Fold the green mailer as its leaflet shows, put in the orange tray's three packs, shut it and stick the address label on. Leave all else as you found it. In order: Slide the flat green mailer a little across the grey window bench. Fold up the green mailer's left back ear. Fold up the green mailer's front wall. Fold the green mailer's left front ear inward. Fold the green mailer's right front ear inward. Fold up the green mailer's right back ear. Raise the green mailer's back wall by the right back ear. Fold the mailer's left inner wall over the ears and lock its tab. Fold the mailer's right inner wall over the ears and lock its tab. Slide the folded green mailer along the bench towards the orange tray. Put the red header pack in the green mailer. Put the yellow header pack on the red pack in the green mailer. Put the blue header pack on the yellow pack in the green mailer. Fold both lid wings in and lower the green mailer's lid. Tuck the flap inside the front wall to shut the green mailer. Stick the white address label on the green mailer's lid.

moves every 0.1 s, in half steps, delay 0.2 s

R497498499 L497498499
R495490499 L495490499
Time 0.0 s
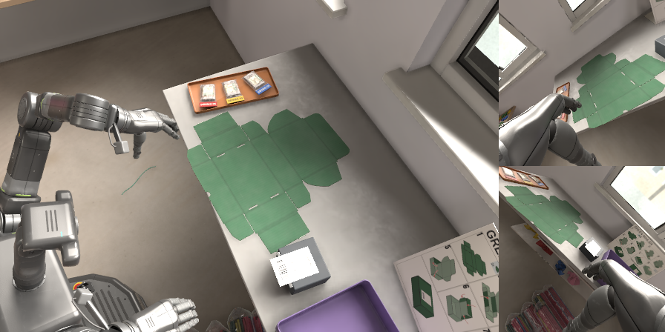C560 R455715276500600500583500556096t515488623i521606624m504606625r487607622l472604602e422695190 L441702384500600500417500444096t515512623i521394624m504394625r487393622l472396602e362694405

R494476497501500497500e491476496 L492474498501500497500e514500501
R491460496e484450493 L491456496e519492501
R491446496501500497500e481432490 L490442494501500497500e518476494
R494442497e481426495 L494440497502500499500e518470487
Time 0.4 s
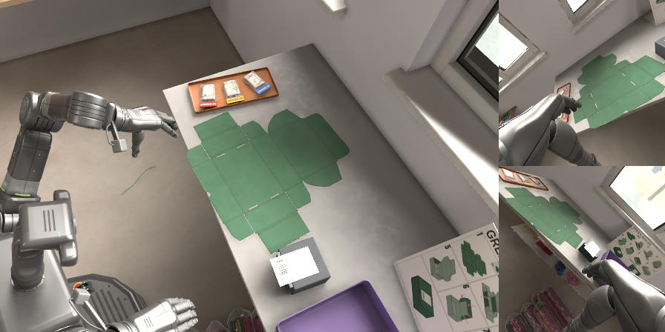C560 R455712276501600500583499556096t515488623i521606624m504606625r487607622l472604602e421694189 L440698384501600500417501444096t515512623i521394624m504394625r487393622l472396602e363693404

R498446501e483428498 L497446499e513470486
R499454503e487434498 L499456503e506470487
R499458503e488438495 L499460503e503470489
R498458501e488438495 L498460501e502468487
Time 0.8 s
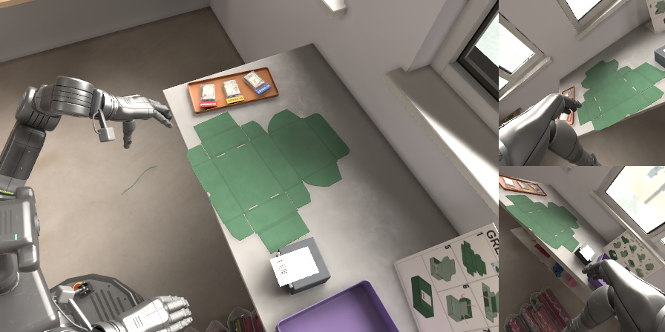C560 R454700275501600500583499556096t515488623i521606624m504606625r487607622l472604602e416679188 L439686383501600501417502444096t515512623i521394624m504394625r487393622l472396602e365687402

R498458501e489438497 L498460501e502468487
R498460501e492440498 L498460501e504470486
R501460502e492440498 L501462502e504472486
R501460502e493438500 L502464503498500501500e505472485
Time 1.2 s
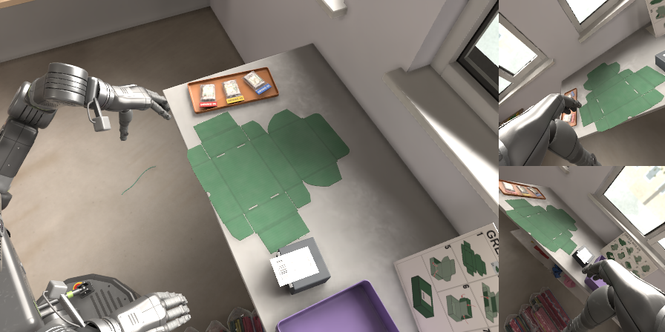C560 R454692275501600500583499556096t515488623i521606624m504606625r487607622l472604602e414666187 L439677383501600501417502444096t515512623i521394624m504394625r487393622l472396602e365680400

R502464503501500502500e494438501 L502468503e507476484
R502472503e498442501 L502476503e508484486
R502486503498500501500e502464503 L503492505e513502490
R502498503e504488502 L503502505499500503500e513510495
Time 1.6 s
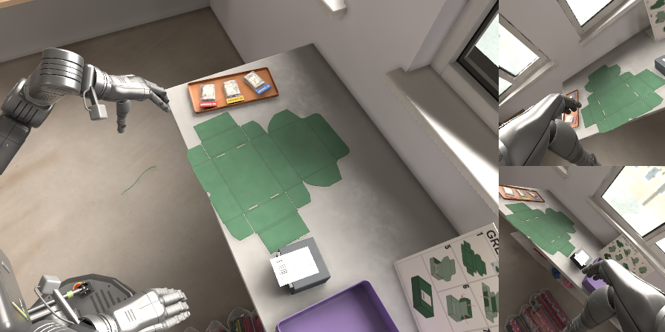C560 R455684276500600501583500556096t515488623i521606624m504606625r487607622l472604602e412653187 L440670383501600500417501444096t515512623i521394624m504394625r487393622l472396602e366674396

Le511510496
R498494501e499502498 Le502498499
Re498496497
L491490496501500497500
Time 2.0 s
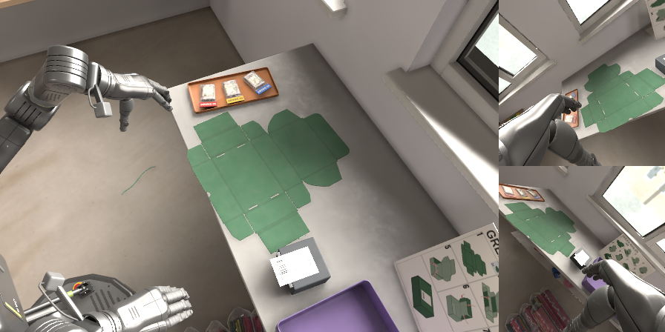C560 R456684276500600499583501556096t515488623i521606624m504606625r487607622l472604602e413649188 L441671384499600500417499444096t515512623i521394624m504394625r487393622l472396602e369675395

L493498500 B500501499
B505508494
B513519486
B522531477
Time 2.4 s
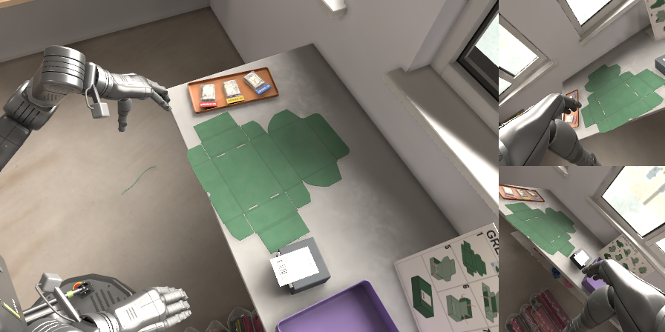C560 R455684276500600500583500556096t515488623i521606624m504606625r487607622l472604602e413649188 L441670384500600500417500444096t515512623i521394624m504394625r487393622l472396602e368675395

B528541470
B532547465
B533547465
B532545466
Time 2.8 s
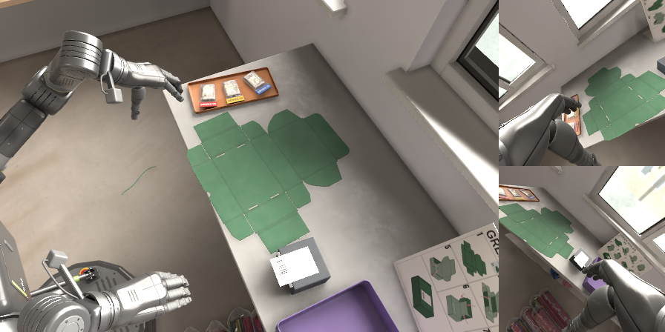C560 R455684285500600500587500549096t515488623i521606624m504606625r487607622l472604602e407648198 L449670394500600500413500451096t515512623i521394624m504394625r487393622l472396602e375675408

B527538471
B520528478
B512516487
hold
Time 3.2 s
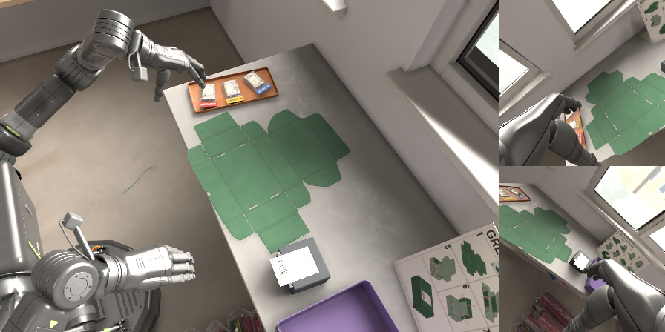C560 R456684297500600499591501541096t515488623i521606624m504606625r487607622l472604602e399649214 L461671405500600499409499459096t515512623i521394624m504394625r487393622l472396602e390675427

hold
hold
hold
hold
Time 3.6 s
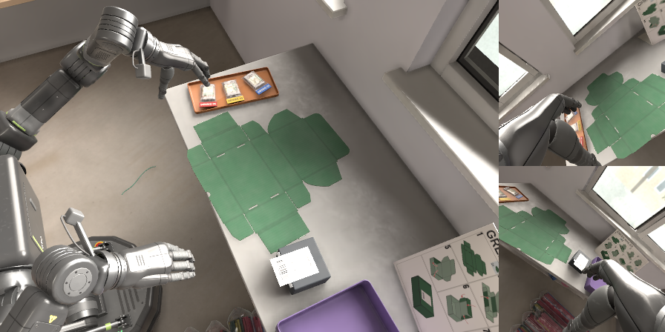C560 R456684297500600500592500539096t515488623i521606624m504606625r487607622l472604602e398649218 L462670405500600500408500461096t515512623i521394624m504394625r487393622l472396602e393675430

hold
hold
hold
L496496498
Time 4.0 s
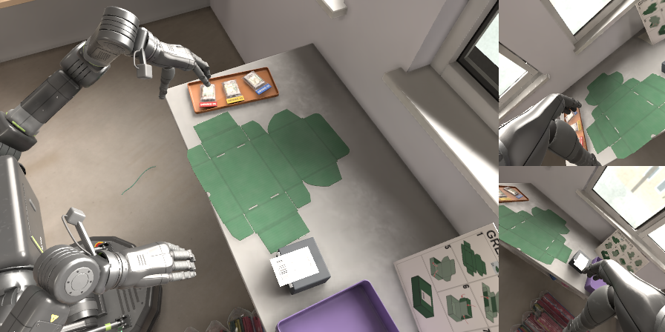C560 R457684297500600500592500539096t515488623i521606624m504606625r487607622l472604602e398649218 L463671406500600500408500461096t515512623i521394624m504394625r487393622l472396602e393675430

hold
hold
R498496501
R502492496503502498500
R507488489508504498500
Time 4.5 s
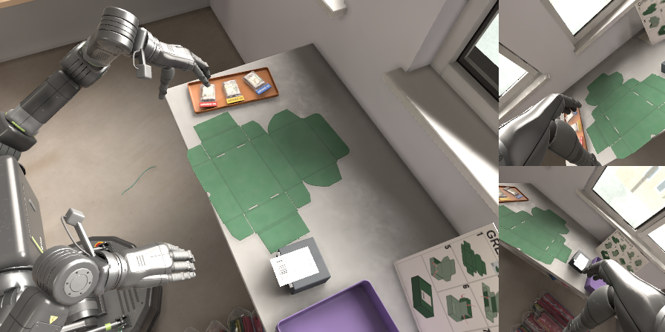C560 R456684297500600500592500539096t515488623i521606624m504606625r487607622l472604602e398649218 L462670405500600500408500461096t515512623i521394624m504394625r487393622l472396602e393675430

R514484480512508497500
R521478472515510498500
R528476465520512498500
R533474458524516498500
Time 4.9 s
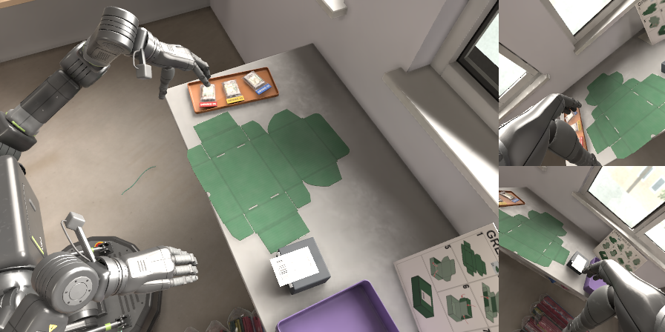C560 R459682295501600505593497537096t515488623i521606624m504606625r487607622l472604602e398651216 L462670405500600500408500461096t515512623i521394624m504394625r487393622l472396602e393675430

R538474450529518497500
R542476445531518498500
R546482441535518500500
R553488439536518502500e516576472 L497498502
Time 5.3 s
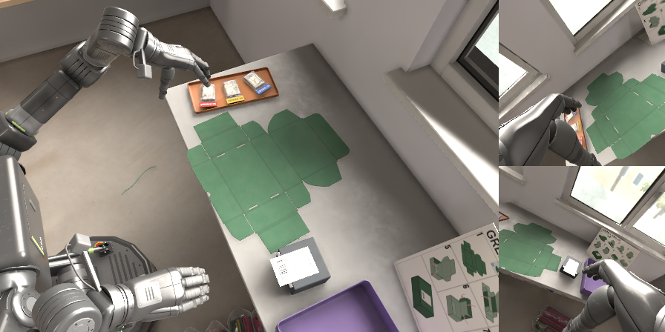C560 R466677287504598522596490525096t515488623i521606624m504606625r487607622l472604602e399661209 L462670405500600500408500461096t515512623i521394624m504394625r487393622l472396602e393675430

R556498442539518503500e522582478
R561506446540518505500e532590484
R565516453539516507500
R569526467538514510500
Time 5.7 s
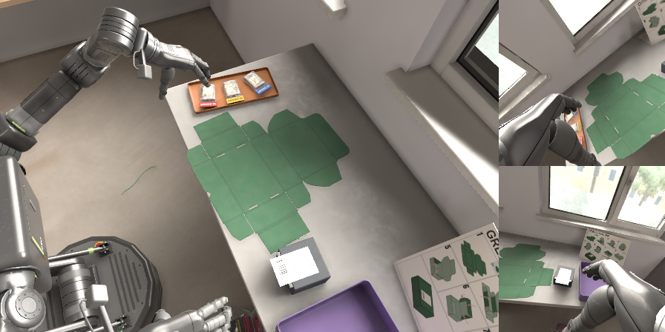C560 R477675275507588546599487509096t515488623i521606624m504606625r487607622l472604602e402678203 L462670405500600500408500461096t515512623i521394624m504394625r487393622l472396602e393675430

R573536486538510513500e561590518
R579542505534506515500
R581546524529504513500
R585546547523500512500
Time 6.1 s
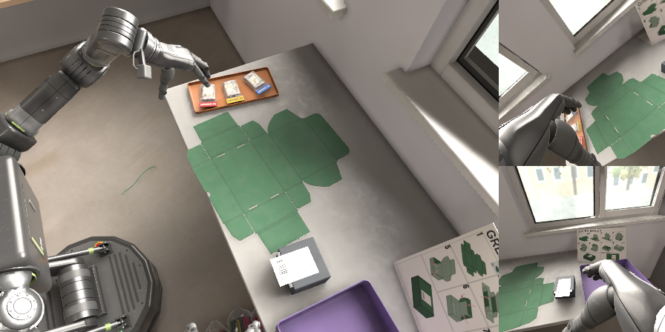C560 R492679268507572569600493497096t515488623i521606624m504606625r487607622l472604602e414698204 L462670405500600500408500461096t515512623i521394624m504394625r487393622l472396602e393675430

R588554564516498512500
R587558579507494508500
R587566590496492505500
R584572601488488503500
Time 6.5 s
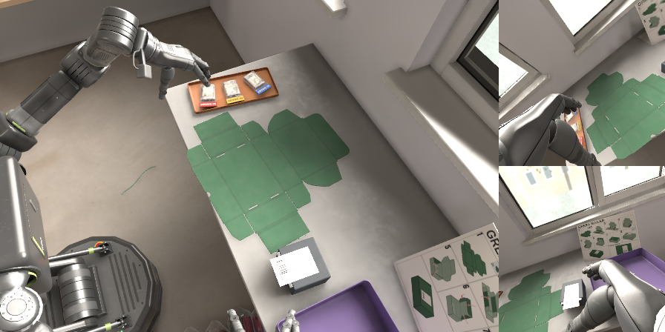C560 R511690277501559581600504496096t515488623i521606624m504606625r487607622l472604602e431713216 L462670405500600500408500461096t515512623i521394624m504394625r487393622l472396602e393675431

R576576611478484499500
R565576615469482495500
R549574617464480493500
R537566615462478490500
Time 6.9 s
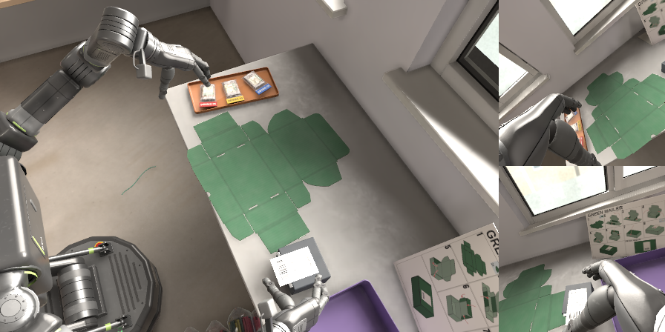C560 R529705297491565576600507505096t515488623i521606624m504606625r487607622l472604602e447718236 L462670406500600500408500461096t515512623i521394624m504394625r487393622l472396602e393675431

R526558612459478489500
R516548607458476487500e526476612
R505540596457476486500e518474610
R498530589457476486500e508470602
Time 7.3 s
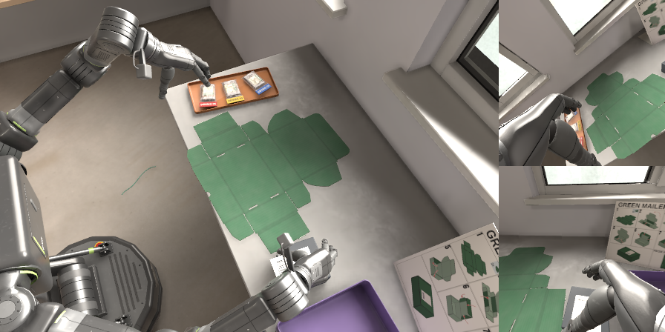C560 R537721321484583553598506520096t515488623i521606624m504606625r487607622l472604602e457714259 L462670406500600500408500461096t515512623i521394624m504394625r487393622l472396602e393675430

R494518577459478485500e505464592
R492512565461480485500e500468583
R490504554464482486500
R489500545468484489500
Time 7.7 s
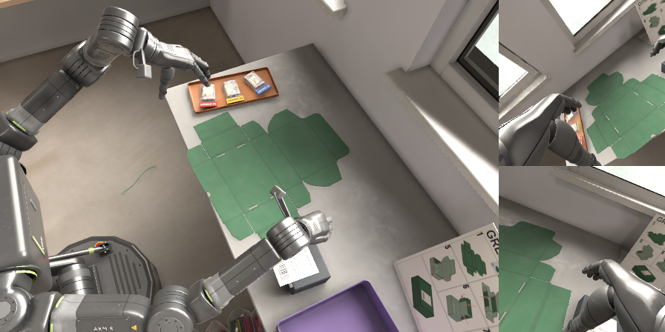C560 R538728339486596523593505535096t515488623i521606624m504606625r487607622l472604602e460708280 L462670406500600500408500461096t515512623i521394624m504394625r487393622l472396602e393675430

R489494537472486488500
R490492527476488491500
R492492518482490492500
R494492513487494494500
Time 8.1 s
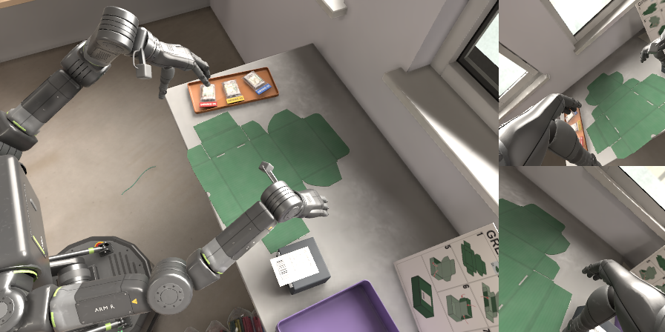C560 R537729348493600498589507545096t515488623i521606624m504606625r487607622l472604602e458702293 L462670406500600500408500461096t515512623i521394624m504394625r487393622l472396602e393675430

R495494507491496496500
R495496503
hold
hold
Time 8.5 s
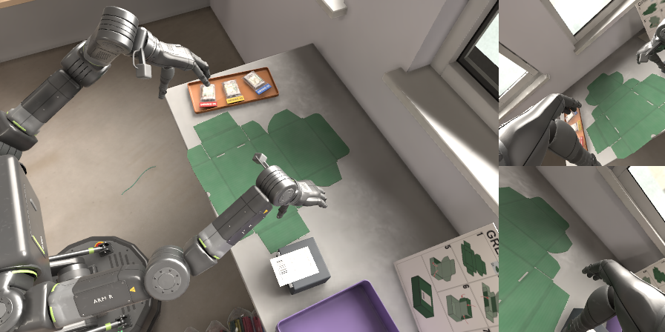C560 R537728351497599487587509549096t515488623i521606624m504606625r487607622l472604602e457698299 L462670406500600500408500461096t515512623i521394624m504394625r487393622l472396602e393675430

hold
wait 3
R494496497
hold
R494496497
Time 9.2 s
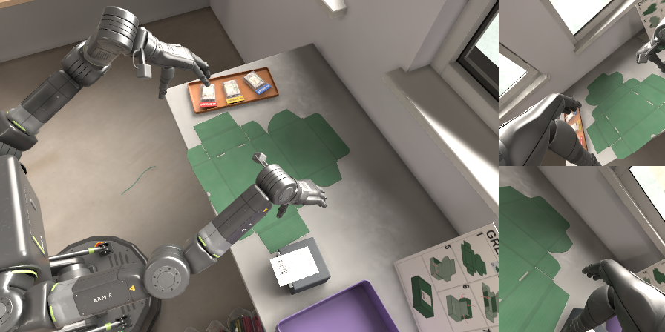C560 R537728351497599486587509549096t515488623i521606624m504606625r487607622l472604602e457698299 L462670406500600500408500461096t515512623i521394624m504394625r487393622l472396602e393675430

hold
hold
hold
hold
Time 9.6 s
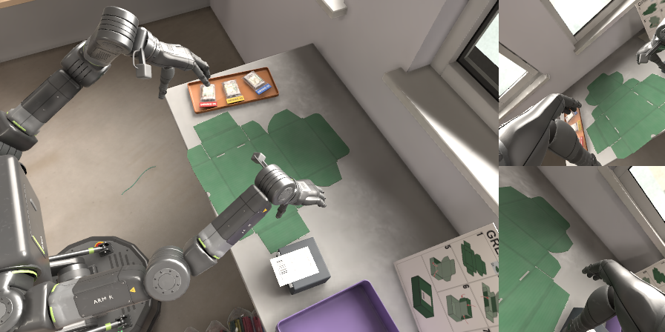C560 R536728350497599486587509549096t515488623i521606624m504606625r487607622l472604602e457699298 L462670406500600500408500461096t515512623i521394624m504394625r487393622l472396602e393675430

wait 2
R497526499 L504522511e492506514
R497556499 L512548525501498502500e480506525
R497582499e500554488 L520572539502496503500e479520531
R498578501501500497500e498554489 L523580544502496503500e487534529
R496588498 L526600549501496506500e494556526
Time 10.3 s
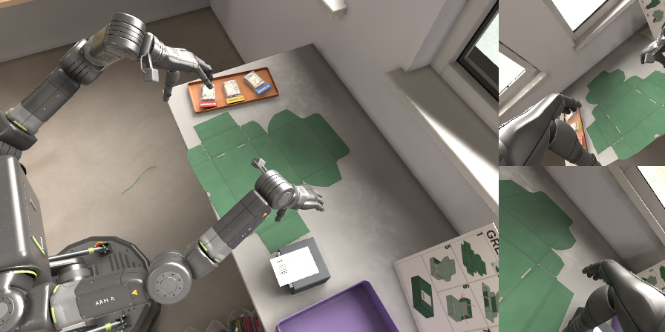C560 R536735351497599486587509549096t515488623i521606624m504606625r487607622l472604602e457703297 L464677409499600500409499460096t515512623i521394624m504394625r487393622l472396602e391676433

R500558500 L529590550502498503500
R496534498 L524592549502496503500
L525592550502496503500
R496498498 L526594549503496505500
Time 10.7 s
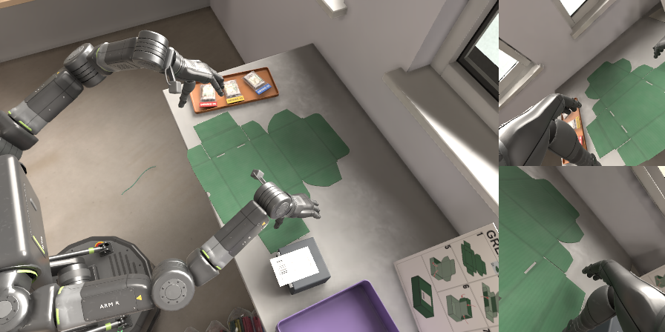C560 R536751351498599486587509549096t515488623i521606624m504606625r487607622l472604602e457712295 L470697420495600502410496458096t515512623i521394624m504394625r487393622l472396602e389684439

L527596551503496505500
L526594549502496503500
L526592549502496503500
L526592549502496503500
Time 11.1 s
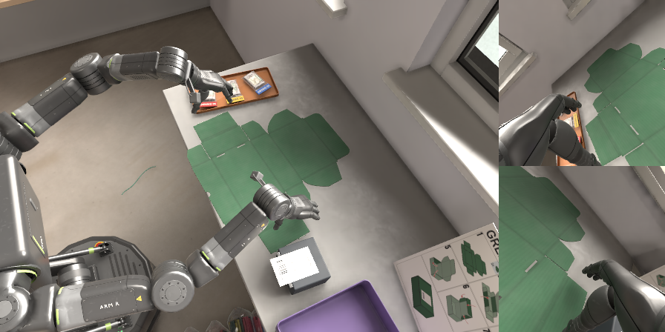C560 R536752351498599486587509549096t515488623i521606624m504606625r487607622l472604602e457714295 L476717430491600503411494455096t515512623i521394624m504394625r487393622l472396602e388695441

L525590548504496502500
L521588541504496502500
L517582529
L509572516501500502500
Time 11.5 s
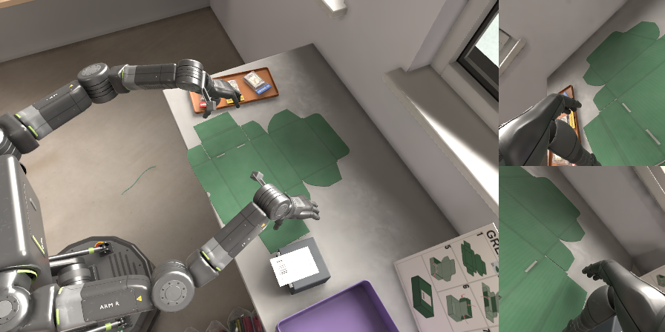C560 R536752351498599486587509549096t515488623i521606624m504606625r487607622l472604602e457714295 L482737441488599504413492452096t515512623i521394624m504394625r487393622l472396602e389704440

L501558506
L498534501
hold
hold
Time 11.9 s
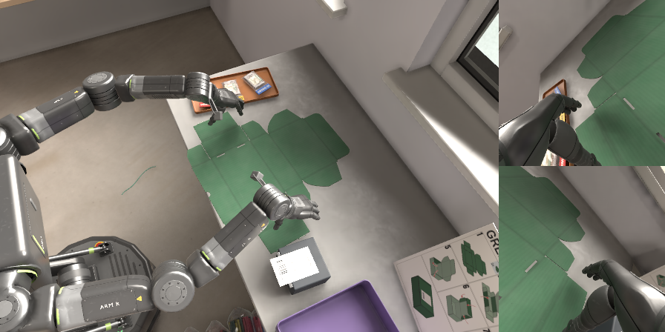C560 R536752351498599486587509549096t515488623i521606624m504606625r487607622l472604602e457714295 L484751444487599505413491452096t515512623i521394624m504394625r487393622l472396602e390711439

hold
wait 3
L496494498
hold
hold
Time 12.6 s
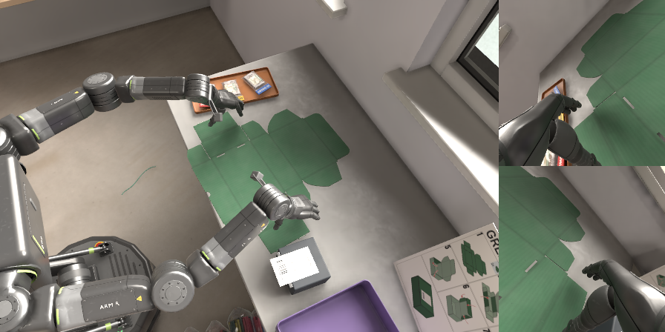C560 R536752351498599486587509549096t515488623i521606624m504606625r487607622l472604602e457714295 L484752444487599505413491452096t515512623i521394624m504394625r487393622l472396602e390712439

L499496498
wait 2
R498514504 L498514501
R500532507 L499532503
R500538507 L499538503500498500500
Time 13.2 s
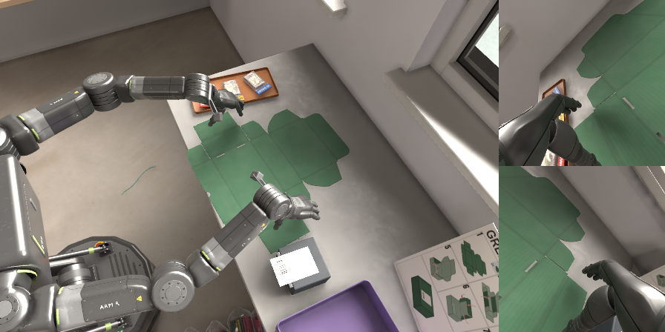C560 R536752351498599486587508549096t515488623i521606624m504606625r487607622l472604602e457714295 L484751444487599505413491452096t515512623i521394624m504394625r487393622l472396602e390712439

R498528504 L501530502
R496524500 L499524498e502506499
R495520499 L497520495e500506500
R488512500 L494510490e499506498
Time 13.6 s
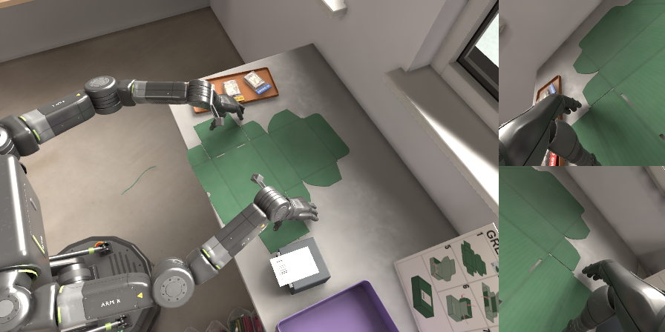C560 R536759352498599486587509549096t515488623i521606624m504606625r487607622l472604602e456716297 L484759445487599505413491451096t515512623i521394624m504394625r487393622l472396602e390715438

R480508502 L493506483
R477506504 L492504479
R476506502 L493504481
R484506500m502496501 L495504487m501503501
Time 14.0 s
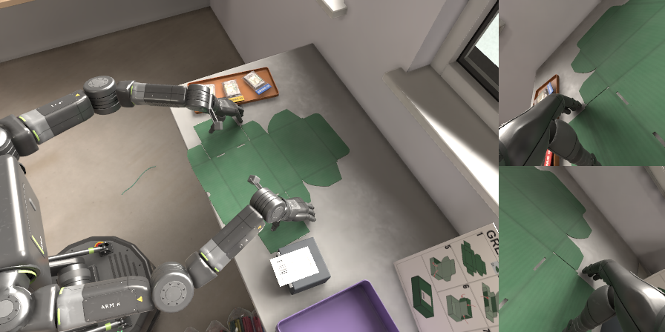C560 R535760353499599487587507549096t515488623i521606624m503609624r487607622l472604602e456719295 L483760443488599505413492451096t515512623i521394624m503391625r487393622l472396602e389716439

Lm502504501
Rm502494502
Rm502494502 Lm502505502
hold
R484504493m503493502 L491504492499502503500m502505502
R470504485500502504500 L480502486499504503500m502506501
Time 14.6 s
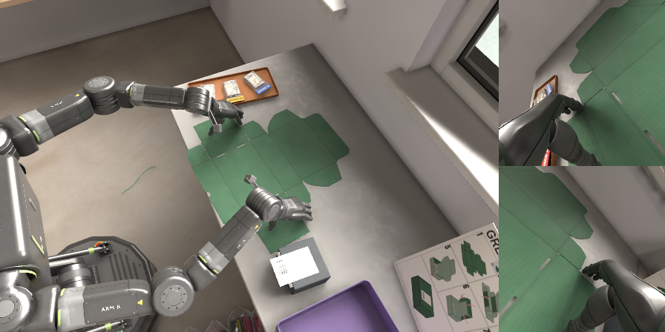C560 R533761353500599487587507549096t515488623i521606624m503609625r487607622l472604602e456721293 L483760441488599505413492451096t515512623i521394624m504392625r487393622l472396602e389716439

R458504476500504504500m502493502 L471502482
R453504472498504504500m501493502 L468502481498504504500
R453504472498504504500 L467502482498506504500m500505501
R455504475498504504500m500494501 L468502484
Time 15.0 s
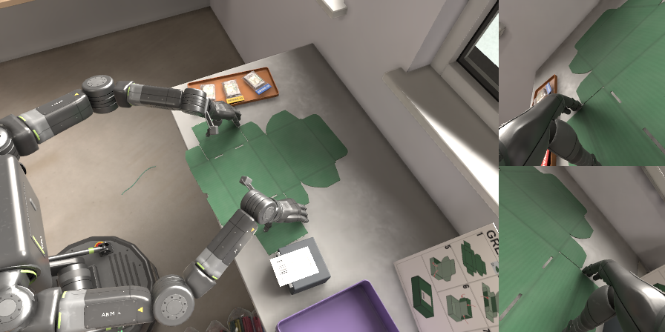C560 R528760351500599488588506548096t515488623i521606624m506607625r487607622l472604602e456724287 L480760439489599506412493452096t515512623i521394624m505393625r487393622l472396602e387717441

R456506477499506505500 L469502486498504501500
R456504479m499495500e496510470 L470504488498504501500
R454504480498504504500e496510470 L468502489498504504500m500503501
R454504480498504504500e496512472 L465502488498504504500m499502501
